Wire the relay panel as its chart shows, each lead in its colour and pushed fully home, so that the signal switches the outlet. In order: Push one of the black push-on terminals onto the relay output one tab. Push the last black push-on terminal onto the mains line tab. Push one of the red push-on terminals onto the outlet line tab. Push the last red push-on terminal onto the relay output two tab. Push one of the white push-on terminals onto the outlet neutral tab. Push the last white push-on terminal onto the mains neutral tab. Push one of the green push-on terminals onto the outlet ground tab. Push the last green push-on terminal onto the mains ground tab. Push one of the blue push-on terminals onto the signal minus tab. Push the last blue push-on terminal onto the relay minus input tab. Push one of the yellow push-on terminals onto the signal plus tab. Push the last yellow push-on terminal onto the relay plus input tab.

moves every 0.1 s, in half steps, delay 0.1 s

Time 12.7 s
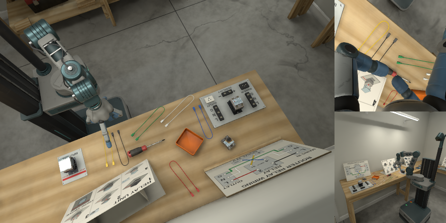C568 R413740336502599488597500522015t500483627i624500638m500517627r376500638e367664399

R495498494500502500500
hold
R498500497
hold
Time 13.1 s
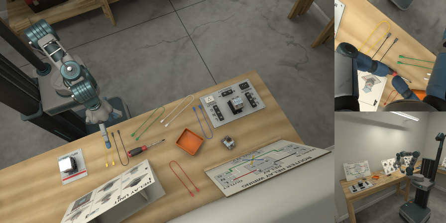C568 R412740336502599488598500521015t500483627i624500638m500517627r376500638e367664399

hold
hold
Ri494500505r498500497
Ri486500511
Ri486500511
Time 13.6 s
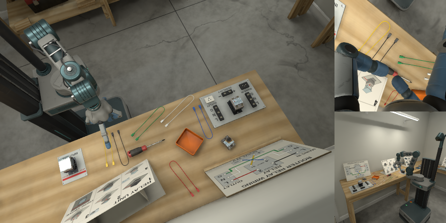C568 R412740335502599488598500521015t500483627i623500639m500517627r376500638e367664399

Ri486500510
Ri485500509
Ri485500508r496500497
Ri484500508
